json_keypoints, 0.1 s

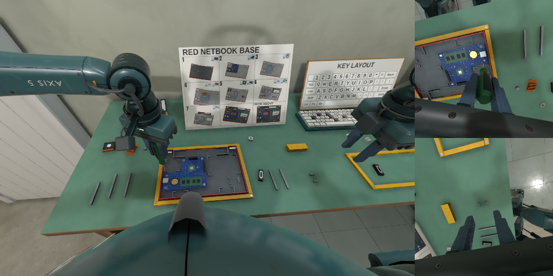R 325 -393 975, 0 0 -100, -100 0 0, 34. L 379 99 954, 0 0 -100, 43 90 0, 22. Base. Head -5 48. Camera 108 -7 1298, 67 -6 -74, -9 -100 0
{"right": {"points": [324.4, -392.9, 1094.9, 351.9, -392.7, 975.0, 297.8, -393.0, 974.8]}, "left": {"points": [378.9, 99.0, 1074.0, 388.5, 118.1, 954.0, 370.4, 80.0, 953.9]}, "base": [0.0, 0.0, 0.000], "head": [-0.085, 0.837]}

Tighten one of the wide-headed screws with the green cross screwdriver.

{"right": {"points": [324.3, -393.0, 1095.0, 351.8, -392.9, 975.1, 297.7, -393.1, 974.9]}, "left": {"points": [379.1, 99.7, 1076.0, 379.9, 110.0, 956.0, 379.2, 90.0, 956.0]}, "base": [-0.1, -0.1, 0.000]}
